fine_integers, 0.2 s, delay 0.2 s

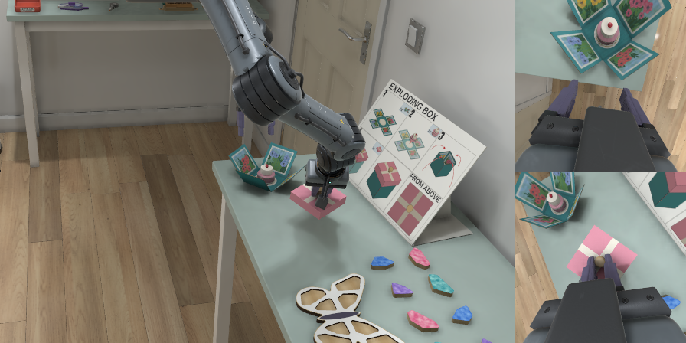R 358 -261 120, 15 56 -82, 96 -29 -1, 18. L 308 120 89, -1 -35 -94, -100 3 0, 80. Base. Camera -235 -1493 956, 28 81 -51, 96 -28 8
35832,-26111,12013,-21562,-15990,-6709,1813,30836,12026,8902,19979,-20498,3654,7968,0,0,0

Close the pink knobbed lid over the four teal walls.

32081,-16745,13785,-18081,-16178,-8144,49,30829,12588,7527,20450,-20972,2885,7968,-16,-14,0
